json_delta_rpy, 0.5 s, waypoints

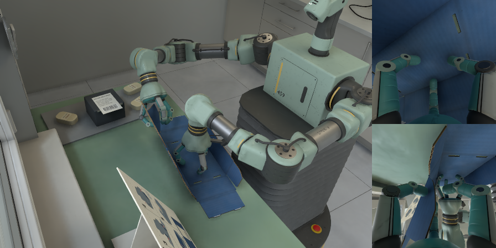R 531 -162 95, 9 72 -69, -82 45 36, 34, tips 0 -22 130, 23 13 132, -23 13 132. L 484 -17 12, 0 -1 -100, 15 99 -1, 61, tips 0 38 141, 34 -19 141, -33 -20 142. Base. Camera 955 639 839, -43 -65 -63, -85 52 4

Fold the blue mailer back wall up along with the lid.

{"right": {"position": {"x": 38.8, "y": -69.0, "z": -2.2}, "rotation": {"roll": -10.7, "pitch": 18.8, "yaw": -21.3}, "grip": 0.25, "thumb": {"thumb_x": 0.0, "thumb_y": -3.8, "thumb_z": 2.3}, "index": {"index_x": 0.7, "index_y": 0.5, "index_z": -0.2}, "middle": {"middle_x": 0.6, "middle_y": 0.2, "middle_z": 0.0}}, "left": {"position": {"x": 1.2, "y": 0.1, "z": -11.8}, "rotation": {"roll": 0.4, "pitch": 0.2, "yaw": 0.2}, "grip": 0.49, "thumb": {"thumb_x": 0.0, "thumb_y": -1.1, "thumb_z": -0.4}, "index": {"index_x": 4.1, "index_y": -2.9, "index_z": 3.0}, "middle": {"middle_x": -8.0, "middle_y": -2.0, "middle_z": 1.8}}, "base": {"forward": 0.2, "left": 0.0, "turn_left": 0.0}}
